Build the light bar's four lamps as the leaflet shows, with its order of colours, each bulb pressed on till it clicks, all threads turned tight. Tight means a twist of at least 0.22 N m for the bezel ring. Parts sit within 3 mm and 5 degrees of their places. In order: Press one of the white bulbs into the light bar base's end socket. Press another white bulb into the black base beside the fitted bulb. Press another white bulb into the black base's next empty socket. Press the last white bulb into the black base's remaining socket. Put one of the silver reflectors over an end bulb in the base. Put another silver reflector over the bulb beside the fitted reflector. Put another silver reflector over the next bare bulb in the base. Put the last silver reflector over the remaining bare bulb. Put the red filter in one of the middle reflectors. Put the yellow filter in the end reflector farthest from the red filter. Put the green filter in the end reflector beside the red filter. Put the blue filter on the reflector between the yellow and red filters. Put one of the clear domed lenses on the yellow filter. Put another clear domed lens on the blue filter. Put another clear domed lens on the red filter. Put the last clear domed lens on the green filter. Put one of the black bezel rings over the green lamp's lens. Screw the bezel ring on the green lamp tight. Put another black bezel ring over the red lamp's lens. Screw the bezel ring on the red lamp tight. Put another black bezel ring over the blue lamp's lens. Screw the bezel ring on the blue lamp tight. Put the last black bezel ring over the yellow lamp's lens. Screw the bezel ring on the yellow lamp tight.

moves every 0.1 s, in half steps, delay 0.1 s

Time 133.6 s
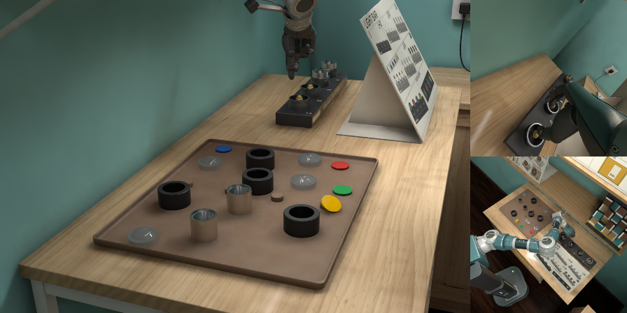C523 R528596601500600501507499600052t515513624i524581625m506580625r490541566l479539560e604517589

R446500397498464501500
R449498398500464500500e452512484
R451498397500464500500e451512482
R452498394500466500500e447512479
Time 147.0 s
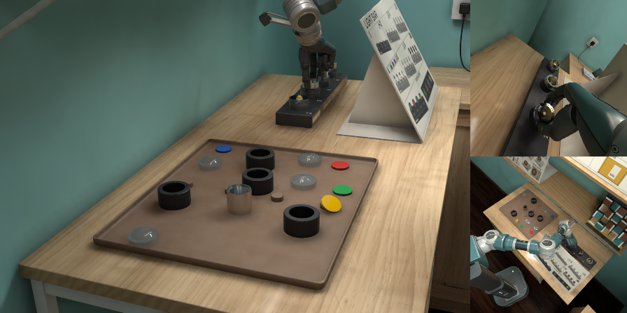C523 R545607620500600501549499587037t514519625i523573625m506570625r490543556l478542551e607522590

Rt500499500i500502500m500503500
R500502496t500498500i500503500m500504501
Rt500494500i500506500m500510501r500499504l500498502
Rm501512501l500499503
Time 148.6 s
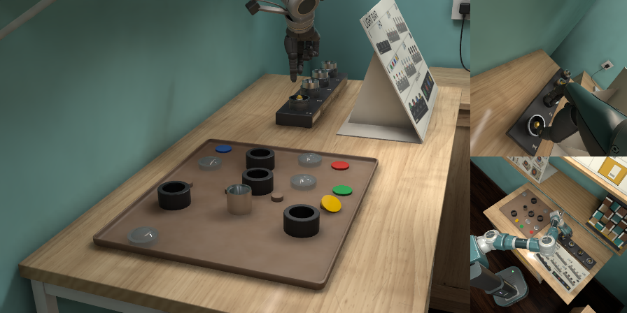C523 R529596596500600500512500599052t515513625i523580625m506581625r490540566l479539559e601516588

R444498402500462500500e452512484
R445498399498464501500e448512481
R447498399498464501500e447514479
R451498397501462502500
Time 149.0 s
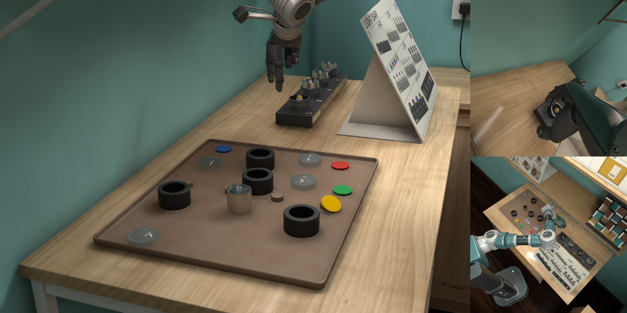C523 R517596576500600500485500599052t515513625i523580625m506581625r490540566l479539559e591519585

R455500395501462502500
R459500396500464500500
R463498394500464500500
R468498392500464500500
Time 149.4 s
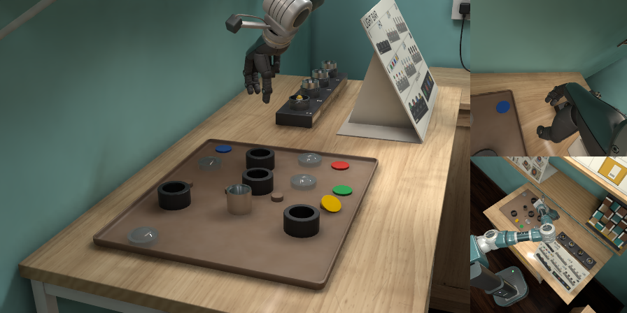C523 R508596554500600500459500591052t515513625i523580625m506581625r490540566l479539559e580520579

R474498389498462501500
R480500389498462501500
R486500388500464500500
R489500389501464502500
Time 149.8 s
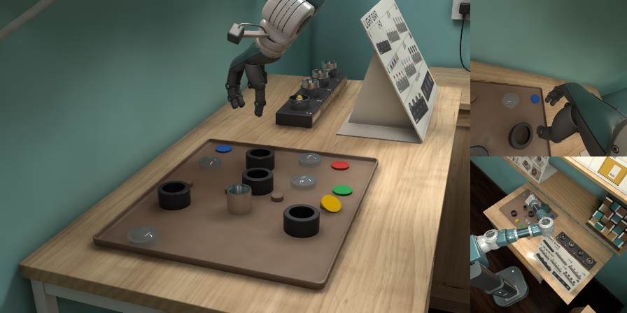C523 R502596531500600500436500577052t515513625i523580625m506581625r490540566l479539559e570523571

R491502388500462500500
R493506389498462501500
R493512389498464501500
R492516390500464500500
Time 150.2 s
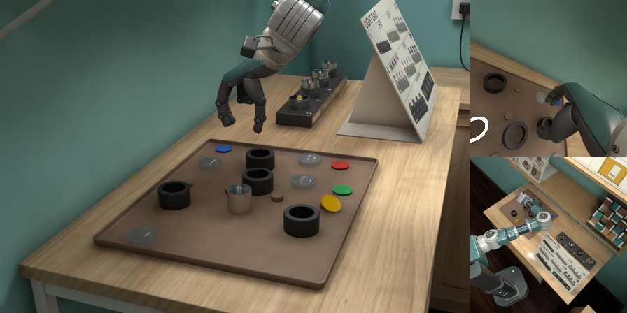C523 R500597508500600500418500557052t515513625i523580625m506581625r490540566l479539559e561526562

R491526395500464500500
R494538405500462500500
R497546427498466501500
R501546456498474501500
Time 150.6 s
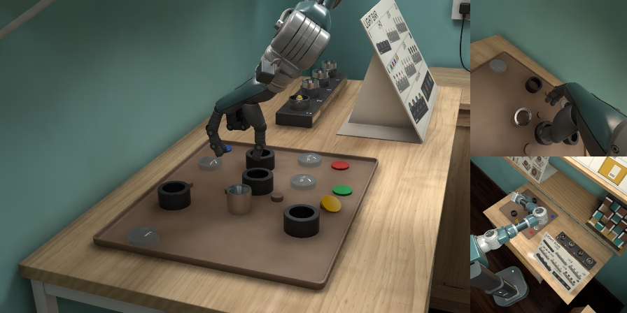C523 R498604487501600500406501534052t515513625i523580625m506581625r490540566l479539559e554531551

R503536481499484503500
hold
hold
R503498501
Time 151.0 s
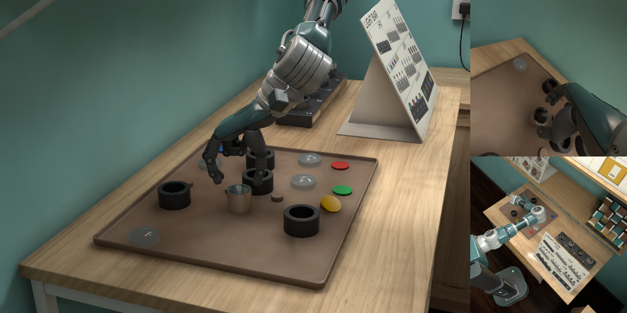C523 R498610483500600500403500524052t515513625i523580625m506581625r490540566l479539559e553532550

hold
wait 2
R503498503
R504498505
hold
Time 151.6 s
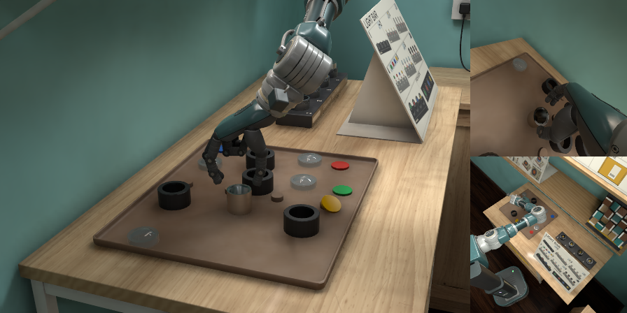C523 R498610484500600500403500524052t515513625i523580625m506581625r490540566l479539559e553532550

hold
hold
R504504500
R504512500
R504520500
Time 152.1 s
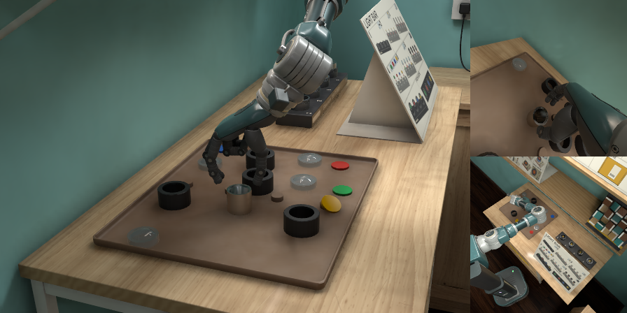C523 R498611484500600500403500525052t515513625i523580625m506581625r490540566l479539559e553532550

R503524501
R503522501
R502516499
R502508499500500500500
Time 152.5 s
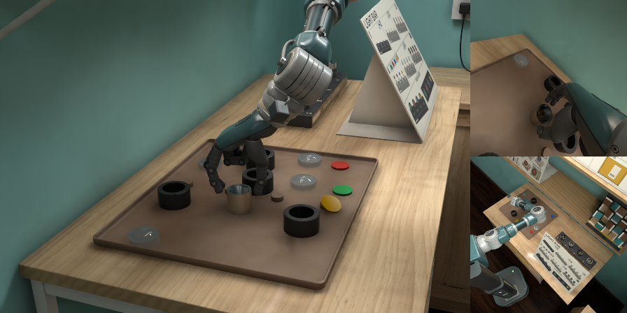C523 R498616484500600500403500525052t515513625i523580625m506581625r490540566l479539559e552533549

hold
R504498500
hold
Rt500503500i500498500m500497500
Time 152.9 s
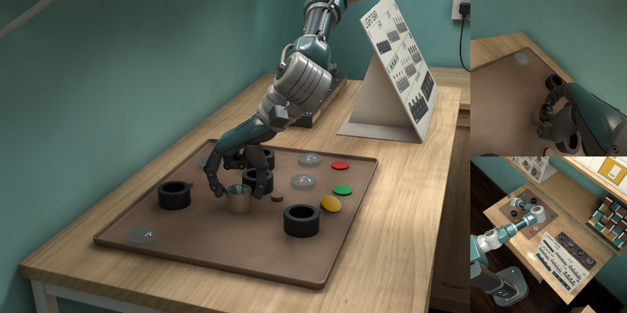C523 R498616484500600500403500524052t515513625i523580625m506581625r490540566l479539559e552533549

Rt500505500i500495500m500495500
Rm500495500
Rt500504500i500495500m500495500
Rt500504500i500496500m500495500
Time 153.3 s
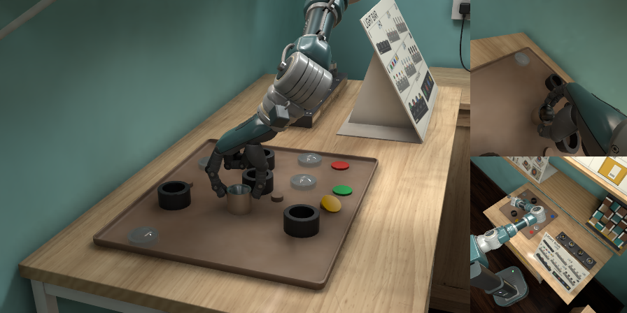C523 R498616484500600500403500524043t515518625i523575625m506576625r490540566l479539559e552533549

Rt500504500i500496500m500495500
Rt500499500i500496500m500495500
Rt500501500i500501500m500499500
Rt500508499i500498500m500498499r500500499l500500499
